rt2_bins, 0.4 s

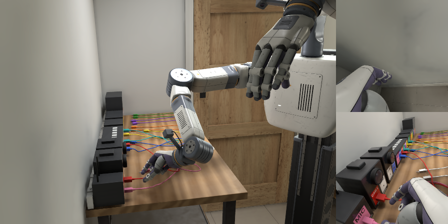R 627 -250 71, 65 -35 -68, -47 -88 1, 20, tips 15 22 124, 15 71 126, 7 44 73, -10 41 66, -22 40 60. L 602 171 432, 0 0 -100, -100 0 0, 96, tips 15 12 123, 21 -106 124, 4 -106 125, -13 -107 122, -28 -104 102. Base. Camera 1104 463 551, -61 -74 -29, -77 64 -2

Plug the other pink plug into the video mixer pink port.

0 77 76 129 138 148 168 201 128 128 128 128 128 128 128 128 128 128 127 128 128 128 128 128 128 128 128 128 128 0 128 128 128 128 128 128 128 128 128 128 128 128 128 128 128 128 128 128
